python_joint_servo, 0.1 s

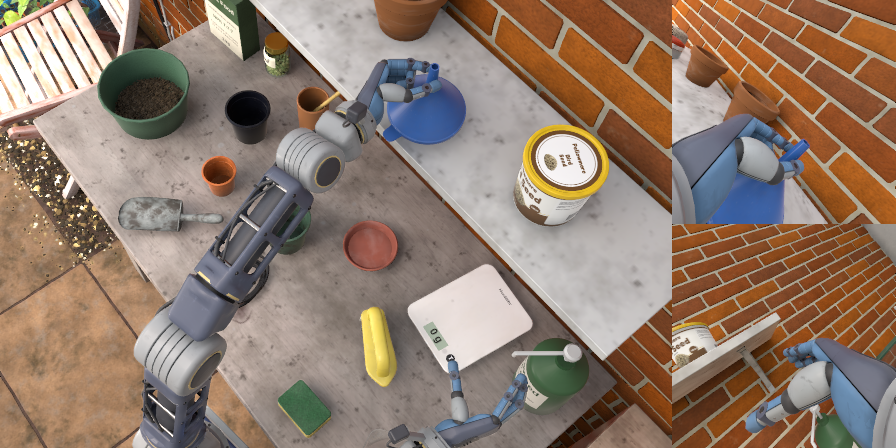R joints -1 -27 -14 142 -6 -38 82, 579 -195 421, 88 47 10, 44 -87 23, 81, tips 13 -10 103, 18 89 104, 3 90 105, -11 90 102. L joints -1 8 -6 62 20 20 74, 786 124 647, 78 -63 4, -63 -78 1, 6, tips 12 -24 104, 14 -48 106, 5 -37 54, -8 -34 49. Torso joints 472. Camera 183 -234 1528, 34 30 -89, 68 -73 2
right.servo_j([-0.021, -0.475, -0.239, 2.474, -0.112, -0.657, 1.432])
right.gripper.move(0.081)
right.move_thumb(0.013, -0.010, 0.103)
right.move_index(0.018, 0.089, 0.104)
right.move_middle(0.003, 0.090, 0.105)
right.move_ring(-0.011, 0.090, 0.102)
left.servo_j([-0.024, 0.139, -0.110, 1.081, 0.349, 0.340, 1.287])
left.gripper.move(0.006)
left.move_thumb(0.012, -0.024, 0.104)
left.move_index(0.014, -0.048, 0.106)
left.move_middle(0.005, -0.037, 0.054)
left.move_ring(-0.008, -0.034, 0.049)
torso.move(0.472)

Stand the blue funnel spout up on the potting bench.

right.servo_j([-0.020, -0.475, -0.238, 2.473, -0.111, -0.657, 1.432])
left.servo_j([0.120, 0.003, -0.031, 1.237, 0.677, 0.380, 0.964])
left.gripper.move(0.000)
left.move_thumb(0.014, -0.035, 0.101)
left.move_index(0.016, -0.038, 0.102)
left.move_middle(0.005, -0.037, 0.053)
left.move_ring(-0.008, -0.035, 0.048)
